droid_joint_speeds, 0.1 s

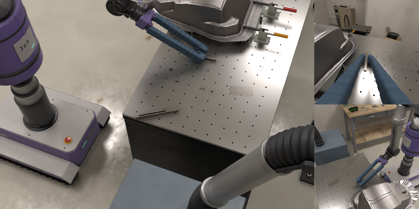R joints -25 59 126 17 -62 2, 844 258 29, 83 10 -55, 12 -99 0, 12. Torso joints 217. Camera 1218 -917 1422, -26 51 -82, 92 39 -5

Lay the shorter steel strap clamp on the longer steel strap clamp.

[0.10, -0.20, 0.18, -0.10, 0.01, -0.01, 1.00, 0.000]
